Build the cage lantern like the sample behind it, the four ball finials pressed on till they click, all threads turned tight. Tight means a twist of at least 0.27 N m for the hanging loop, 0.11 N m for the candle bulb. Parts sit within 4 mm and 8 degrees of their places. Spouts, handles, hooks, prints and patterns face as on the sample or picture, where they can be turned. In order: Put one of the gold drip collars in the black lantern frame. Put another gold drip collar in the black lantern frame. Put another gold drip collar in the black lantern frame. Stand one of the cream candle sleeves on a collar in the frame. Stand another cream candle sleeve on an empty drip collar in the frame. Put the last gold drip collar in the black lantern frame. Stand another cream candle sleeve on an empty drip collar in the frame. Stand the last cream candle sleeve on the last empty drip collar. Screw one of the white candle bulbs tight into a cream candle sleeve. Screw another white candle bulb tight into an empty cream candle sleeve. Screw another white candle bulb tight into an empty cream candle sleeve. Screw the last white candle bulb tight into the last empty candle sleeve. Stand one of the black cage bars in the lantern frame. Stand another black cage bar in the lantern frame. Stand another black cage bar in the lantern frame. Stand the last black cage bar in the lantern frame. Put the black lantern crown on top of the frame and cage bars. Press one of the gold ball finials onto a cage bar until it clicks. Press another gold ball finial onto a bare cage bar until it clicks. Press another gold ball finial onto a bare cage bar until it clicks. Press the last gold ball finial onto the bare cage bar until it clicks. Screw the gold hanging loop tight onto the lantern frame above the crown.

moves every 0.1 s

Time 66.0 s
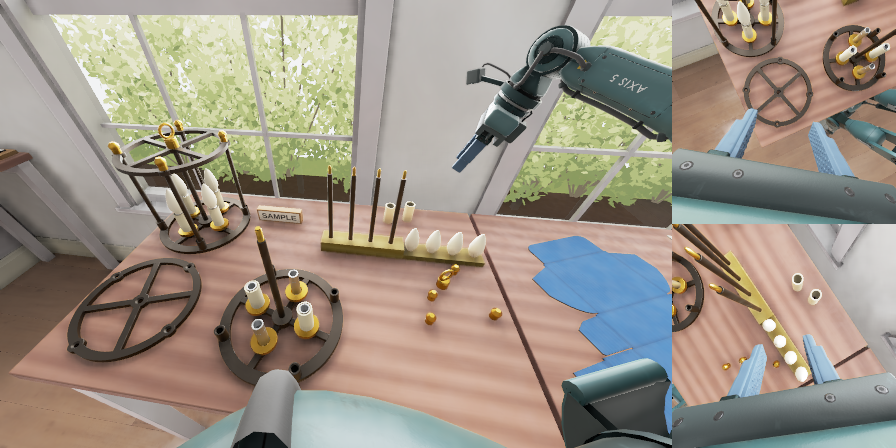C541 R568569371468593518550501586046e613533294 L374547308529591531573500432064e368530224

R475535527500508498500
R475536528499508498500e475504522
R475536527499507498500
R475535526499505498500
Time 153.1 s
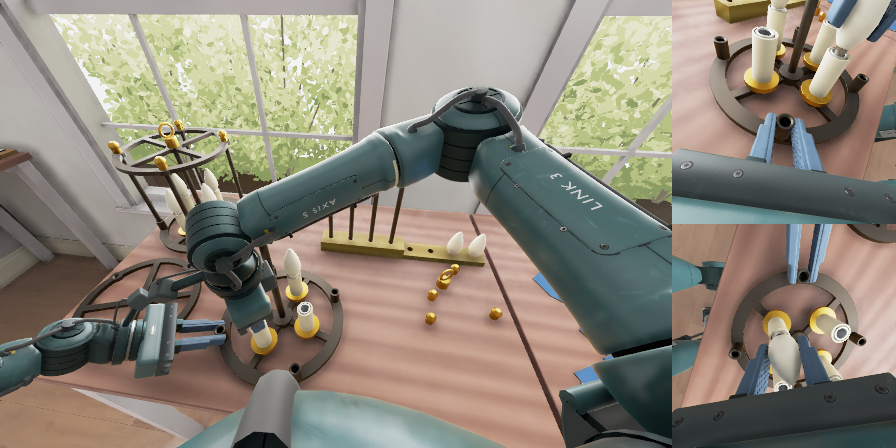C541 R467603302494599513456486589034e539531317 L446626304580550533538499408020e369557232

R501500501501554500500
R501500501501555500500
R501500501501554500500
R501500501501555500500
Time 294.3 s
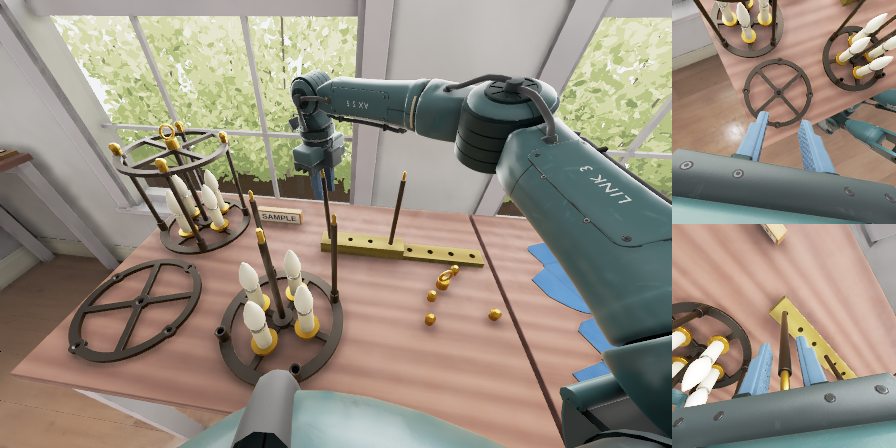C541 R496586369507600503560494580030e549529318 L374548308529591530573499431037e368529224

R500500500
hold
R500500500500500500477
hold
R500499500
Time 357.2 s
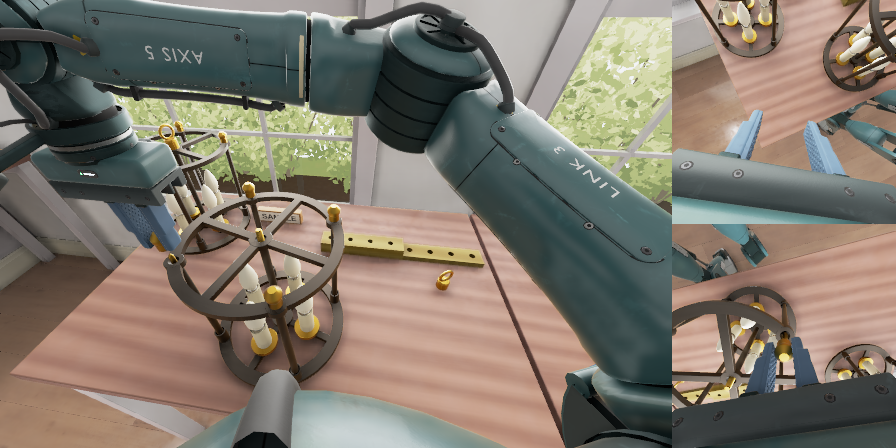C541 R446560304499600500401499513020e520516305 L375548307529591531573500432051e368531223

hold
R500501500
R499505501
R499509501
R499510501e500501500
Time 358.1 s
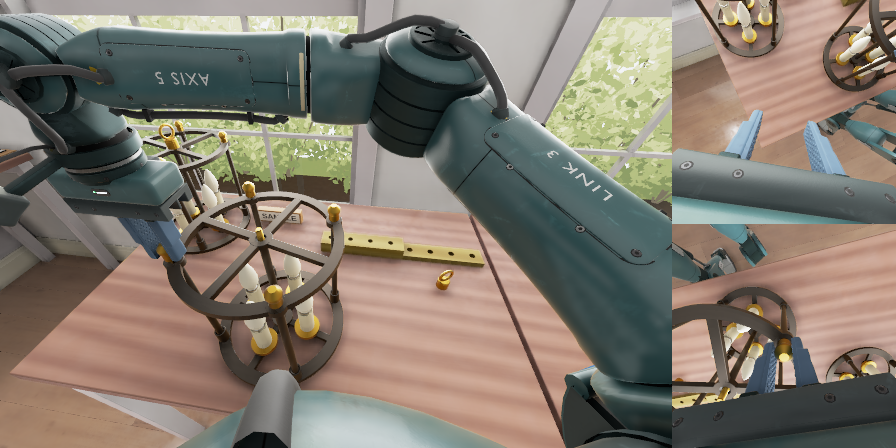C541 R445566304499600500401499513020e520518305 L375547307529591531573500432051e368531223

R500507500
R500508500
R500510500
hold
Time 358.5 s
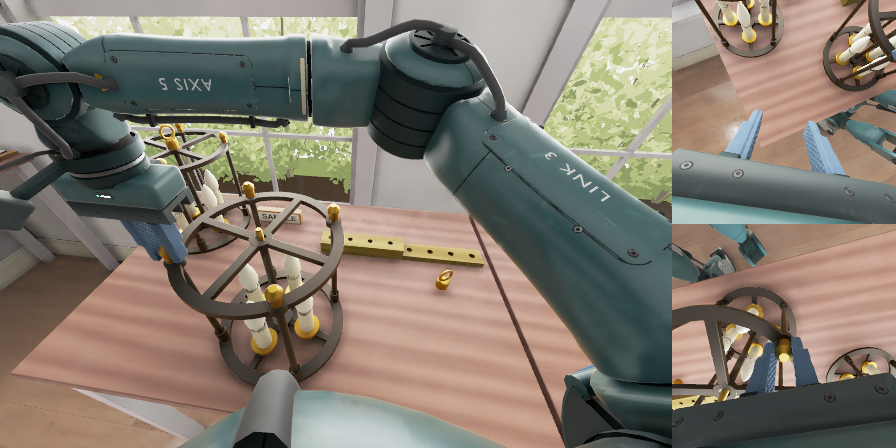C541 R445566304499600501401499513020e520518306 L375547307529591531573500432051e368531224

hold
R500507501
R500504501
R500500500
R500497500
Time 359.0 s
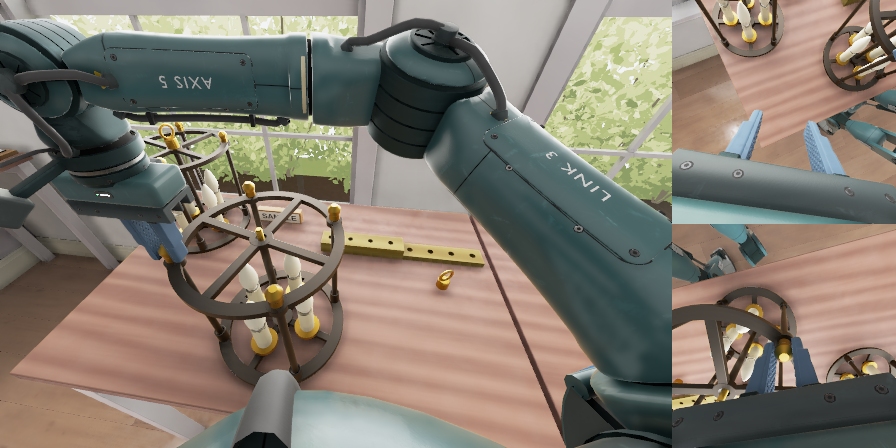C541 R446566304499600500401499513020e520518306 L375547307529591531573500432051e368531223

R500496500
hold
hold
hold
R500499500500500500515
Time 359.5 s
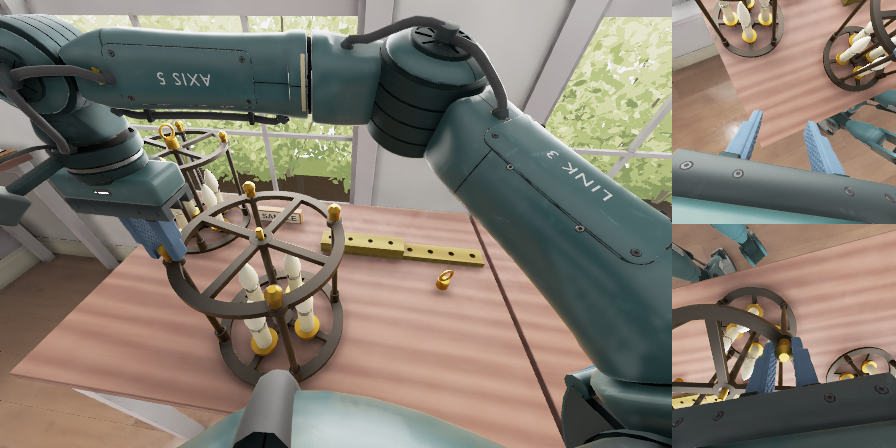C541 R446566304499600500401499513020e520518305 L375547307529591531573500432051e368531223

hold
hold
hold
hold
hold
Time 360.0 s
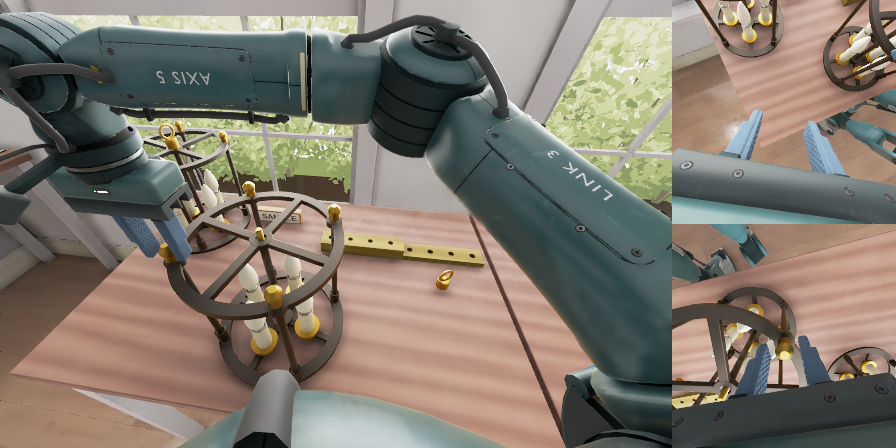C541 R446565304499600500401499513035e520518305 L375547307529591531573500432051e368531223

R500498500
R504486501500502500500
R511475502500504500500
R528476505500508500500
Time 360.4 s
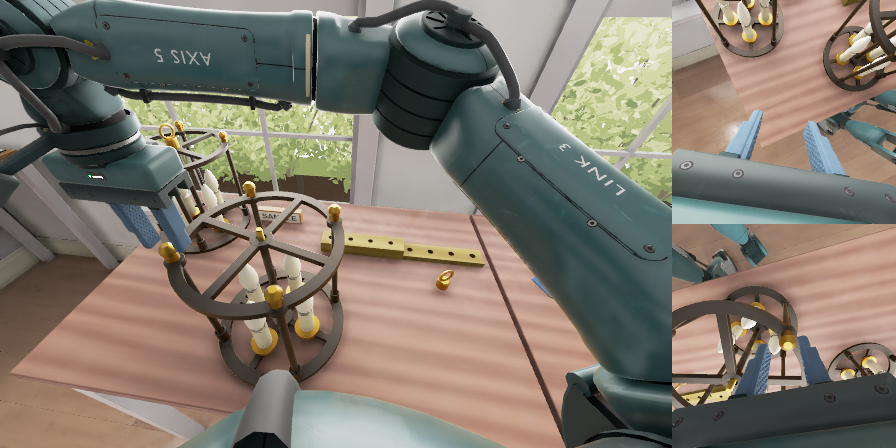C541 R448560304499600500401499516035e522515305 L375547307529591531573500432051e368531223

R543484508500512500500
R552490510499514500500
R554494510499513499500
R554497509500513499500
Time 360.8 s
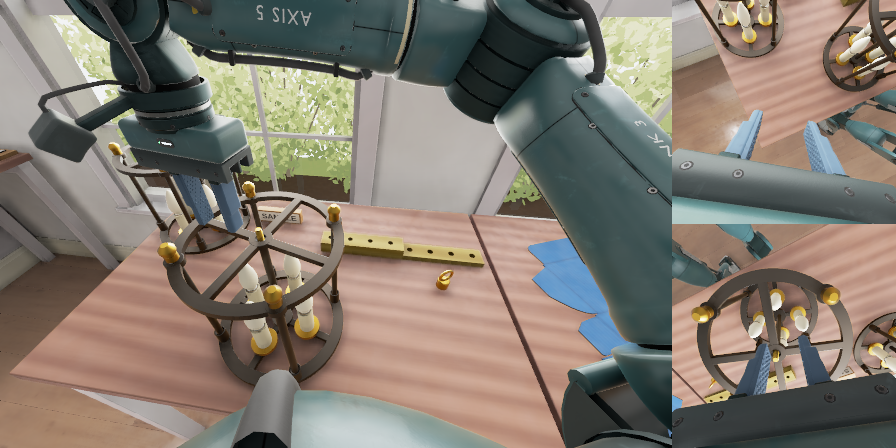C541 R468555308499600501406499533035e542512311 L375547307529591531573500432051e368531223

R555499509500514499500
R554500510499514499500e553499502
R554502511499514499500e553501498
R553504512500513500500e553505495
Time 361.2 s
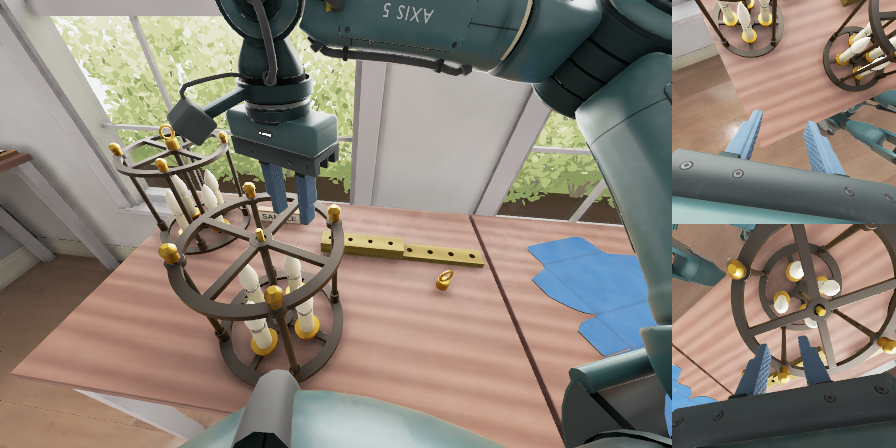C541 R491555312499600501415499552035e565512312 L375548307529590531573500432051e368531223

R553508512500513500500e552509493
R551513513499512499500
R549519514499512499500
R546524516500511499500
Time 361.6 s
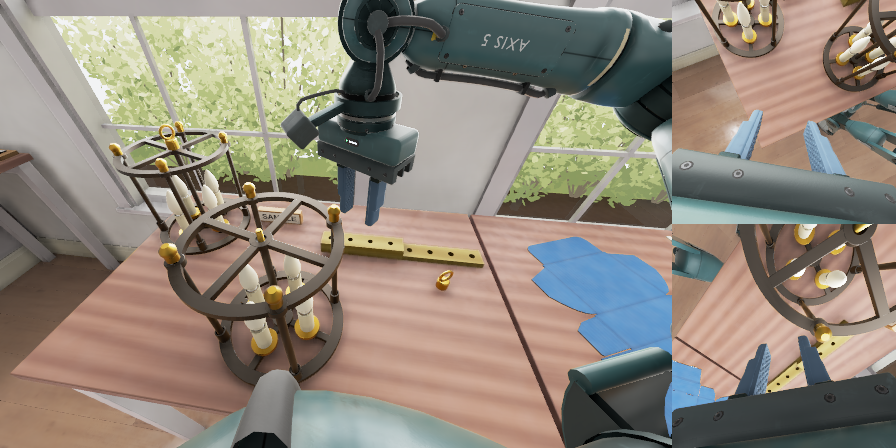C541 R511559317500600500424499565035e586518309 L375548307529590531573500432051e368531223

R544527515500510499500
R543530515500510500500
R542531515500510500500
R541532515500509500500e531519481
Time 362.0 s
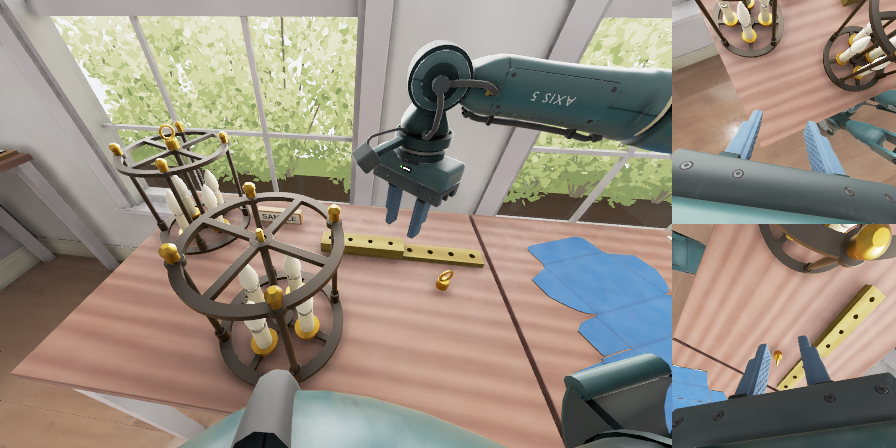C541 R530571324500600501436499576035e603527302 L375548307529591531573500432051e368531223

R541533514500509500500e527517480
R539533514500509500500e525517480
R540534515500509500500e521517481
R539535514500509500500
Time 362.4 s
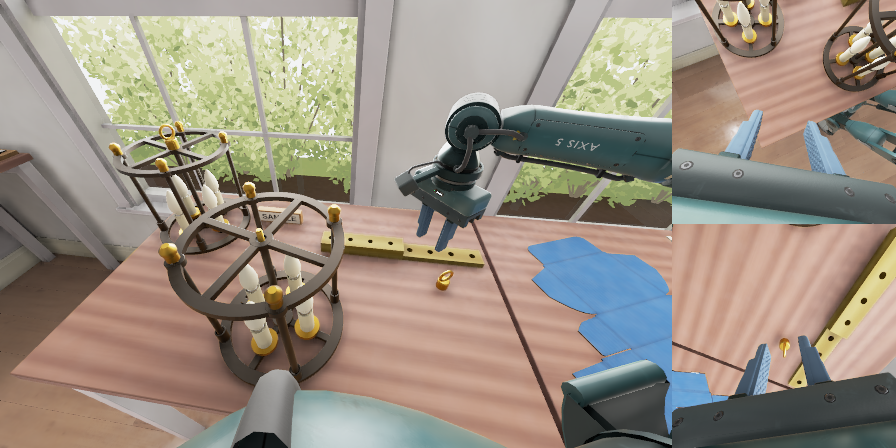C541 R550588331500600500448500585035e614535293 L375548307529591531573500432051e368531223

R538537514500509500500
R535538513500508500500
R532540512501507499500
R522536508501505499500
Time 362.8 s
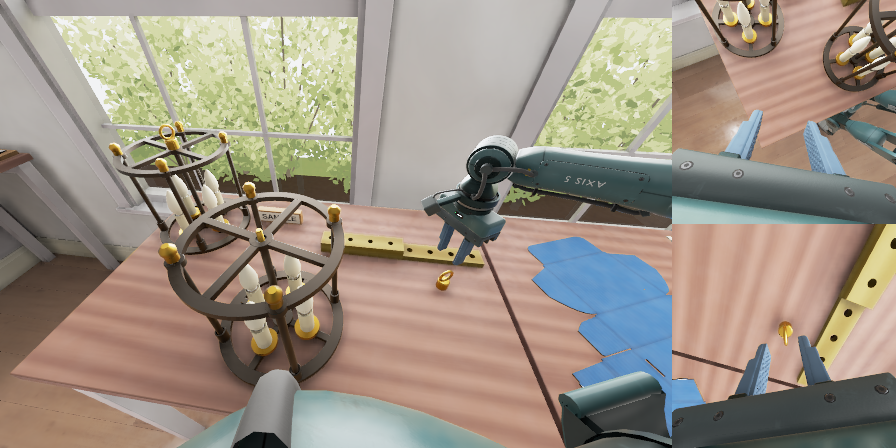C541 R565604336500600500459500591035e620541287 L375548307529591531573500432051e368531223

R512529504500503500500
R504516501
R501505500
hold
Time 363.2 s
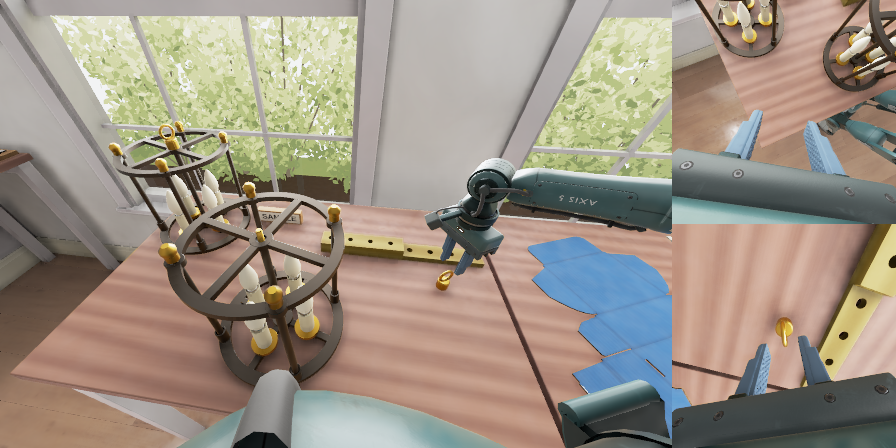C541 R568612337500600500461500592035e620543286 L375548307529591531573500432051e368531223

hold
R500513500
R500527500
R500531500
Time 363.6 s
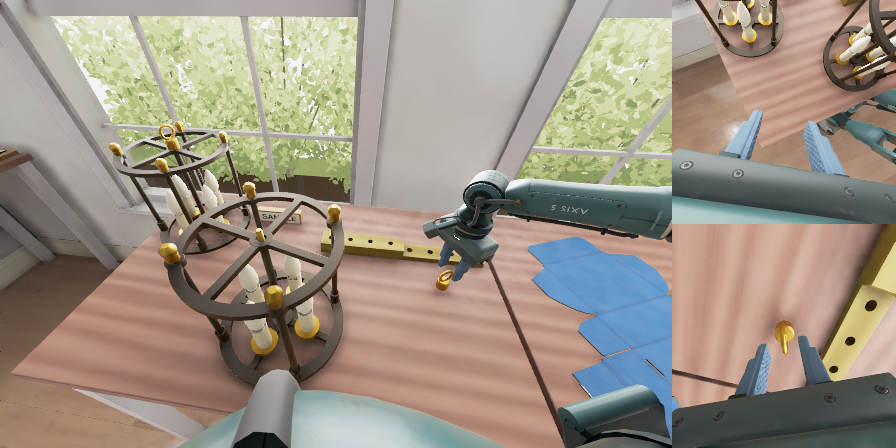C541 R568619337500600500461500592035e620545287 L375548307529591531573500432051e368531223

R499526500e496503506
R500515500
R500505500
hold
hold
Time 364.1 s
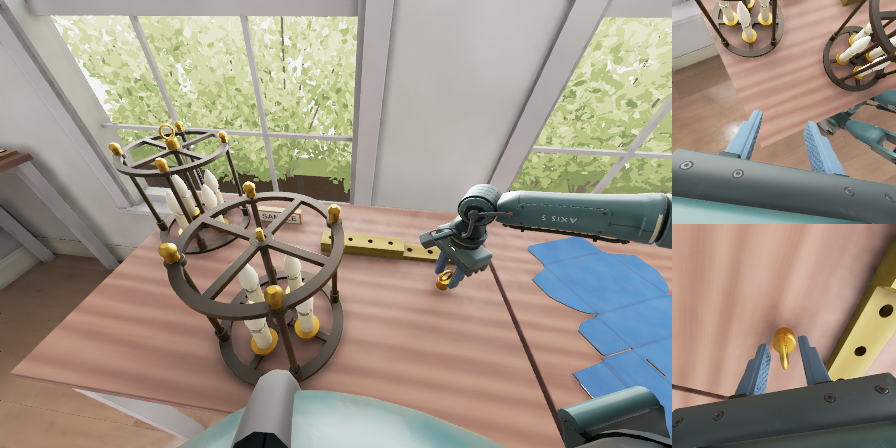C541 R568625337500600500461500592035e619546288 L375548307529591531573500432051e368531223

R500499500500500500465
hold
hold
hold
